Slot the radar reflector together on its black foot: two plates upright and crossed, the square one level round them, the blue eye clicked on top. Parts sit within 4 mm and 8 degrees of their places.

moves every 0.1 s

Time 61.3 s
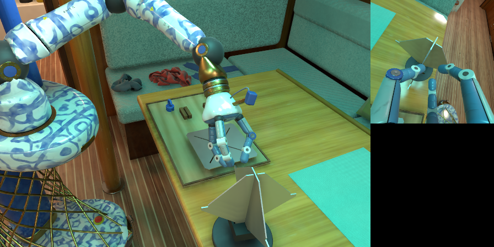C537 R526615365523569432404507475033t500474646i520512646m479512646e453552460

R462537486513491495500
R456543497513488495500
R456542510512487495500
R461536519512486495500
R466532529512483494500e484461407
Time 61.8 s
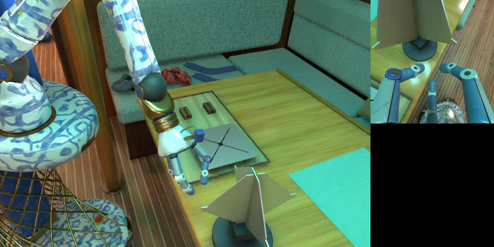C537 R504638368542578455413523457036t500474646i522513646m477513646e447521430

R471529539514481492500e489482418
R478527549517481490500e498499433
R483525554519481488500e506512443
R489521555521483486500e513522451
R494516556524485485500e517531454
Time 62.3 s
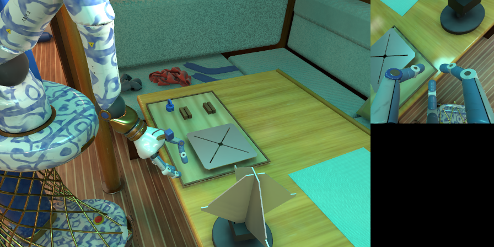C537 R495650397568574496438554443036t500474646i522513646m477513646e447521398

R499511551525488485500e519537458
R504508544525492485500e519541461
R508503536526496486500e515544464
R512499530527501486500e513545467
R512504522525504487500e514551471
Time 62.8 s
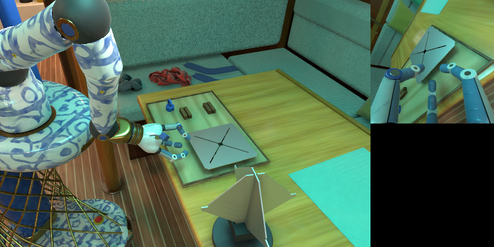C537 R499650418584547528461588472036t500474646i522513646m477513646e456541380

R510515513521504489500e514558474
R506517505514502493500e509547482
R502511501506501497500
hold
hold
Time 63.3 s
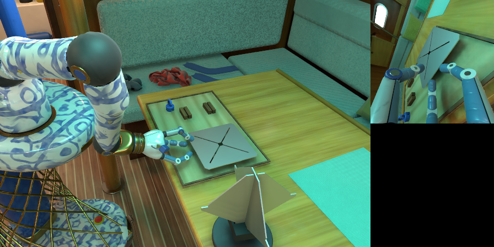C537 R502655421588534532468594488036t500474646i522513646m477513646e460558373

hold
hold
R502509499501499500500
R504517498
R509516500
